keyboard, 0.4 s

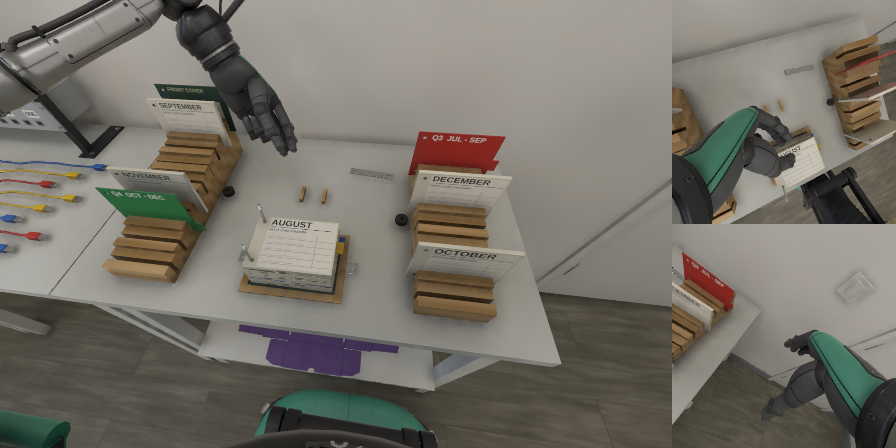R 447 206 202, -1 100 1, 13 -1 99, 96, tips 15 -12 123, 21 106 124, 4 106 125, -13 107 122, -28 104 102. L -92 278 367, 39 56 -73, -19 -73 -66, 18, tips 15 -31 124, 24 -63 126, 7 -63 125, -10 -40 66, -22 -39 60. Base. Head 8 45. Camera 464, -2 80 60, 100 2 0

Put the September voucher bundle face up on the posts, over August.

L> a58 r22 w63 i16 q3 l1 x1
